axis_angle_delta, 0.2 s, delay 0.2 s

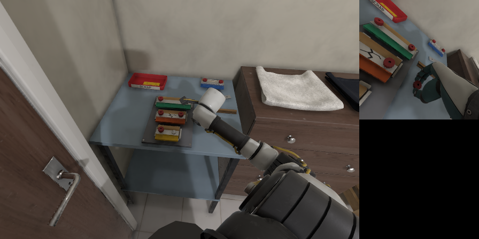R 432 -508 40, 0 0 -100, 70 -71 0, 18, tips 15 31 124, 24 64 125, 6 64 125, -10 41 57, -21 41 52. Base. Head -39 44. Camera 68 -58 611, 53 -45 -72, -63 -77 2

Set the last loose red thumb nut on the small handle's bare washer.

position: 0.7 2.5 4.3; rotation: -0.01 0.00 1.00 14.6; gripper: 0.3; thumb: 0.2 1.7 -0.6; index: -0.1 -0.9 -0.3; middle: 0.0 -0.8 -0.3; ring: -0.1 0.1 -0.1; little: 0.0 0.0 -0.1
base: 0.0 0.0 0.0
head: 0.1 0.0
